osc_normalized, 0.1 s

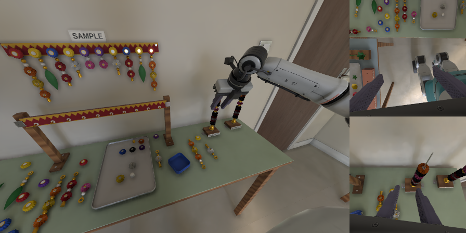R 515 -448 236, 48 -16 -86, -31 -95 0, 41. L 260 267 378, 0 0 -100, 0 -100 0, 128. Head -26 33. Camera 150 -38 510, 75 -36 -55, -43 -90 0

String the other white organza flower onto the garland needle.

[0.004, 0.135, -0.053, 0.001, 0.005, 0.036, 0.35, 0.000, 0.000, 0.000, 0.000, 0.000, 0.000, -1.00, 0.000, 0.000]
